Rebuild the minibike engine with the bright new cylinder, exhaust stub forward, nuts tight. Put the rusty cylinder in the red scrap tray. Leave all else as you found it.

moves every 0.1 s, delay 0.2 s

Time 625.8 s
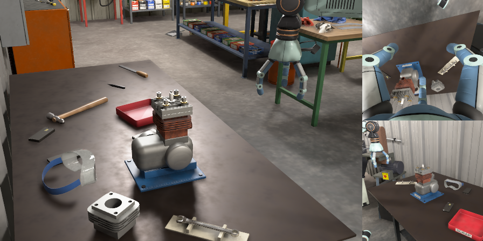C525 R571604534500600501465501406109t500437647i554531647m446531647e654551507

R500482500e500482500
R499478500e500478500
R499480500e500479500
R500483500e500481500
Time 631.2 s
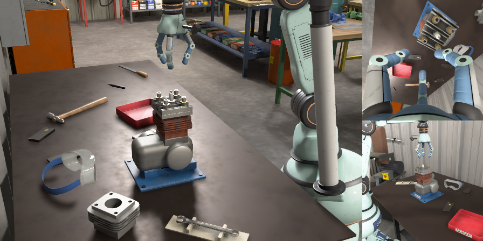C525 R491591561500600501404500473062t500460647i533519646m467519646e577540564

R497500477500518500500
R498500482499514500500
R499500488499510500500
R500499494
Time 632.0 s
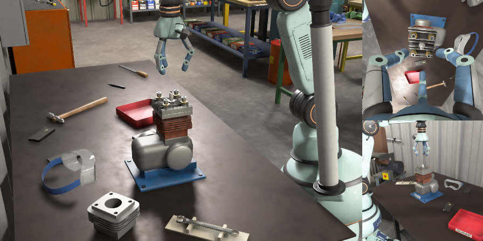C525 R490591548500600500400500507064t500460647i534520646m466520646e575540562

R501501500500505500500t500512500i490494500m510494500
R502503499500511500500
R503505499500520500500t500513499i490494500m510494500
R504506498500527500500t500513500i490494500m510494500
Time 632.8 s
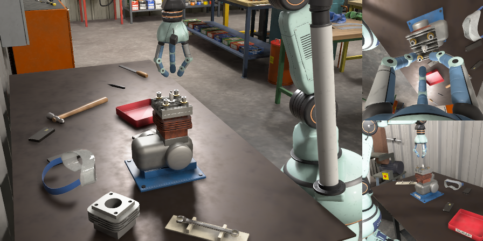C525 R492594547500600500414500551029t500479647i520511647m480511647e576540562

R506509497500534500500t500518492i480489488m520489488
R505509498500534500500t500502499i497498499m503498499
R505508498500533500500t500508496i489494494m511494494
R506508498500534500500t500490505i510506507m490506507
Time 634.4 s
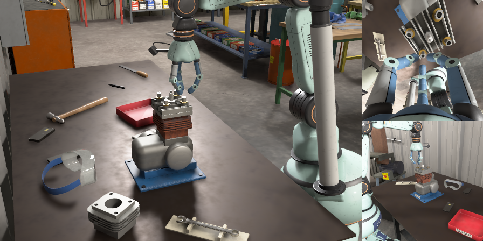C525 R499607544500600500563500578021t500482646i516509647m484509647e583538564

hold
R500505501
R500510501500500501500
R500511501
R501510500
R500510500501499500500
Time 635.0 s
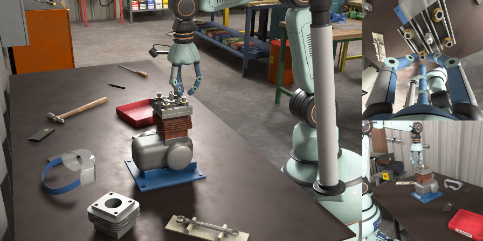C525 R499609544500600500563500578021t500482646i516509647m484509647e584538564

R500507500
R500504500500500500500
hold
hold
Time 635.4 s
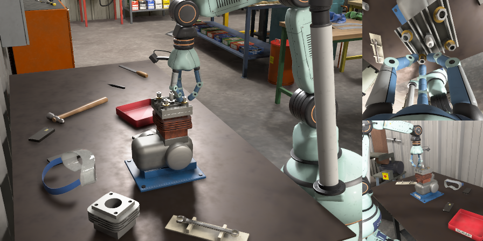C525 R500613544500600501562499578021t500482646i516509647m484509647e583538564

Rt500505500i495497500m505497500
hold
Rt500505500
Rt500503499i496498498m504498498
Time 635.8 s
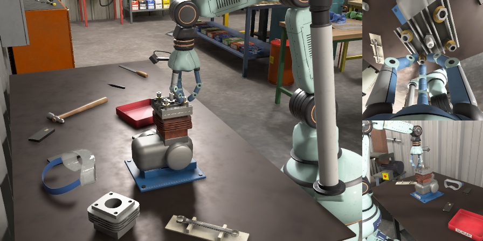C525 R500613544500600501562500578015t500485647i514508647m486508647e583538564

Rt500508495i489494493m511494493
Rt500512493i485491490m516491490
hold
Rt500513494i485491491m516491490
Rt500513493i484491490
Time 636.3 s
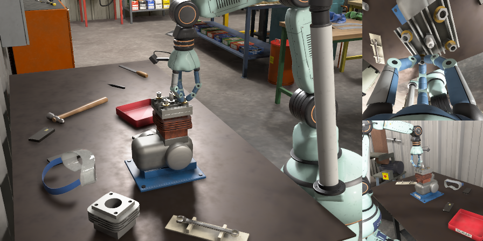C525 R500613544500600501562500578008t500488645i510506645m490506645e583538564

hold
Rm516490489
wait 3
R500498500
hold
hold
R500498500500478500500
R500498500500456500500
R501499500500447500500t500514492i484490489m518490488
R501499500500451500500t500516491i482488487m520489486
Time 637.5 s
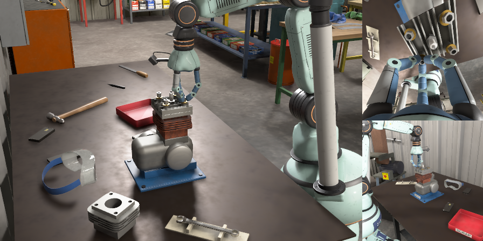C525 R499613544500600501534499594008t500488645i509506645m490505645e583538564

R501498500500469500500t500518489i479487484m522487484
Rm523487483
Rt500516491i481488486m520488486
Rt500517490i479487485m521487485
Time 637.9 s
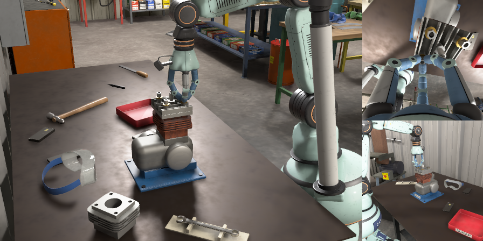C525 R499613544499600501487499599007t500488645i510505645m490506645e583538564

R501498500500496500500t500518489i478487483m522487483
R501498500500476500500
R501498500500456500500
R501498500500447500500
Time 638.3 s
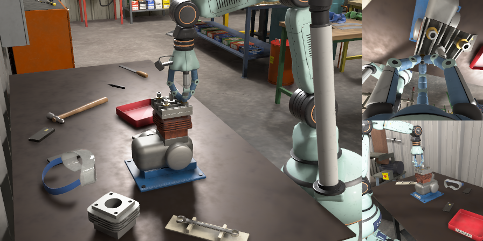C525 R499613544499600501480499598007t500488645i510505645m490505645e583538564

R501498500500444500500
R501498501500445500500
R501498501500445500500
R501498501500444500500
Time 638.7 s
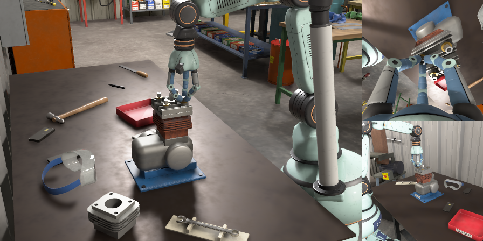C525 R499613544499600501416499554007t500488645i510506645m490506645e584538564

R501498501500443499500
R501498501501445499500
R501498501500445500500
R501498501500443500500
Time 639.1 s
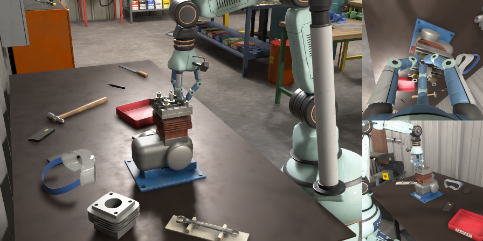C525 R499613544500600501404500474007t500488645i510506645m490506645e584538564

R501498501500444500500
R501498501500444500500
R500498501500444500500
R500498501500444500500
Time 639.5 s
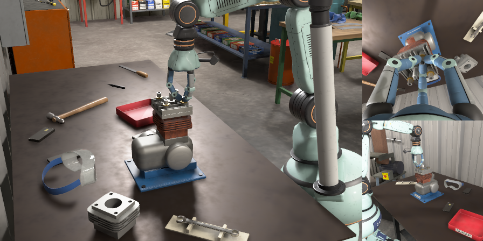C525 R500613544499600500456500410007t500488645i509506645m490506645e584538564

R500498501500445500500
R500499501500445500500
R500498501500444500500
R500498501500444500500
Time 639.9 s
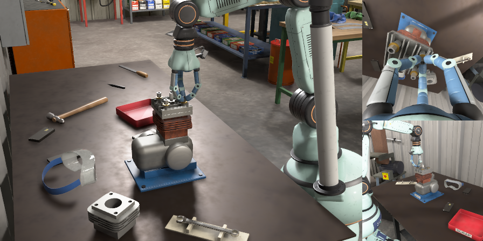C525 R500613544500600500547500412007t500488645i509506645m490506645e583538564

R500499501500444501500i479485484
R500498501500444501500
R500498501500447500500t500514492i484489488m517489488
R500499501500467500500t500505498i494496497m506496497
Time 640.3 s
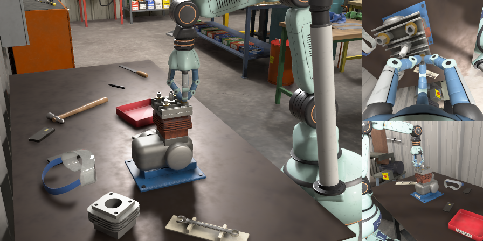C525 R500613544499600500594501466007t500488645i509505645m490506645e583538564

Rt500499500i501501500m499501500
R500499500500498500500t500497500i503502500m498502500
Rt500496500i504503500m497503500
hold
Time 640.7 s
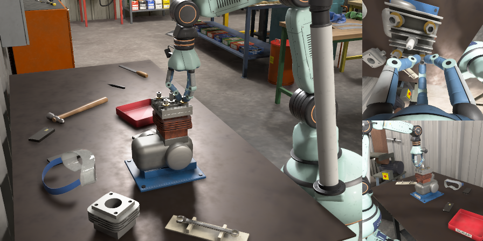C525 R500613544500600500600500506011t500486646i511507645m488507646e583538564

Rt500498500
Rt500498500i503501500m497501500
R500500500t500498501i503501501
Rt500497501i503501501m497501501
Ri503501501
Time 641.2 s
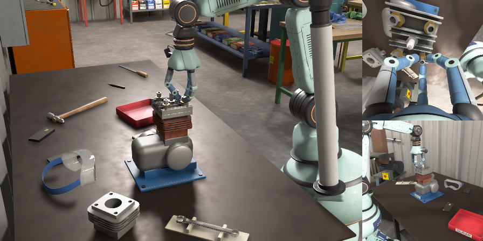C525 R500613544500600500600500506018t500483646i514509645m485509646e583538564

hold
Rm499501500
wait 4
R500501500
hold
hold
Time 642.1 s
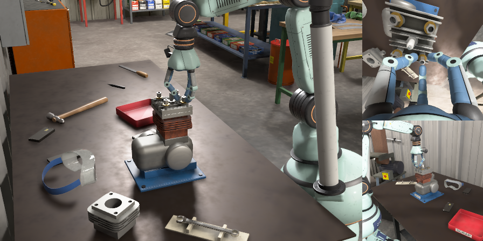C525 R500613544500600500600500506025t500480647i518510646m482510647e583538564

hold
R500497500500525500500
R500495500500550500500
R500496500500558500500
R500497500501559500500
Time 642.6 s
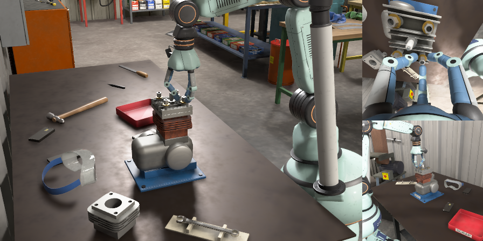C525 R500613544500600500600500491025t500480647i518510646m482510647e583538564

R500498500501559500500
R500500500500558500500
R500500500500560500500
R500500500500560500500
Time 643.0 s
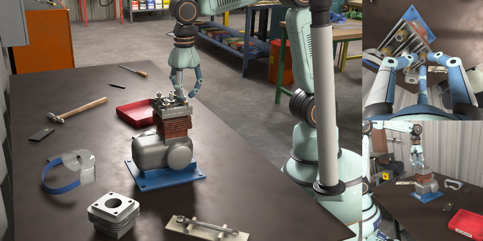C525 R500611544499600501557501418025t500480647i518510646m482510647e584538564

R500500500500558500500
R500500500500559500500
R500500500500560500500
R500500500500560500500
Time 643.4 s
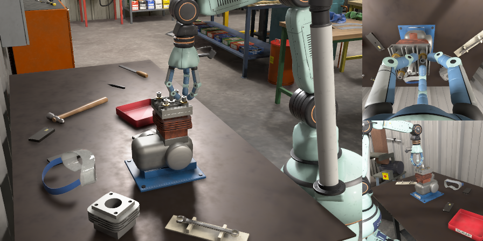C525 R500611544500600501472501404025t500480647i518510646m482510647e584538564

R500500500500559501500
R500501501500559500500
R500501501500558500500
R500500500500559500500
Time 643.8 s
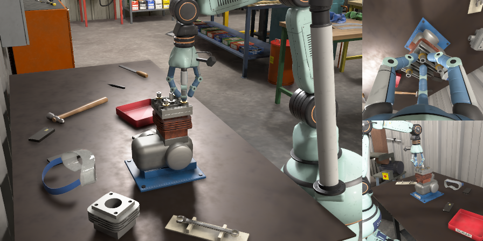C525 R500611544499600501407499462024t500480647i518510646m483511646e584538564

R500500499500559500500
R500500500500559500500
R500500500500559501500
R500500500500558501500
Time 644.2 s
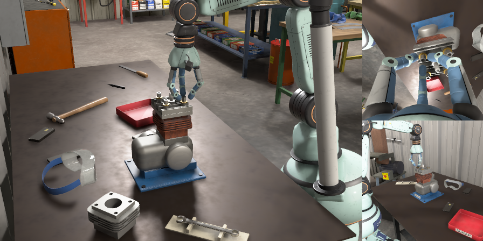C525 R500611544500600501412499547025t500480647i518510646m482510646e583538564

R500501500500558500500
R500502500500558500500
R500504500500558500500
R500505501500555500500t500505500i497501501m504498500
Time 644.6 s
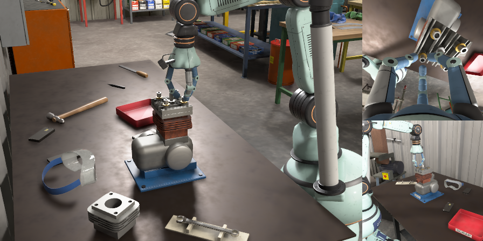C525 R500612544500600501481499598024t500480647i518509646m482510646e583538564

R499503501500534500500
R500501500500512500500t500505500i496498500m504498500
Rt500505500i496498500m504497500
Ri496498500m504497500
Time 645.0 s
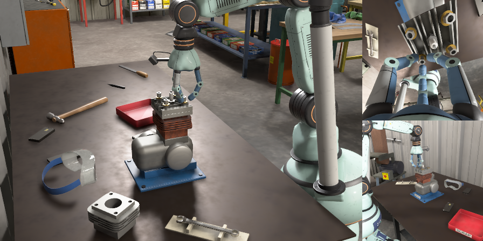C525 R500613544500600501552499585018t500484647i515508647m485509646e583538564

Rt500505498i494497497m506496497
Rt500511493i486492491m513492491
Rt500512493m513493491
Rt500513493i485492490m514492491
